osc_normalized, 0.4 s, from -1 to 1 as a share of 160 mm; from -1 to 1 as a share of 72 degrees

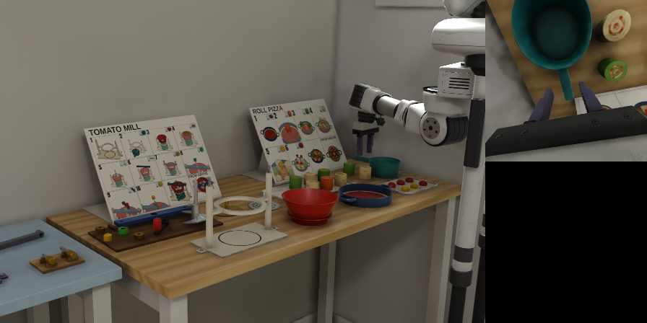R 682 -514 79, -1 -1 -100, 24 97 -1, 50. Base. Camera -236 1745 622, 54 -81 -24, -83 -56 1

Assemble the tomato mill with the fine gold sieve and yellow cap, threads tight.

[-0.002, -0.004, -0.239, 0.000, 0.000, 0.000, 0.09, 0.000, 0.000, 0.000]
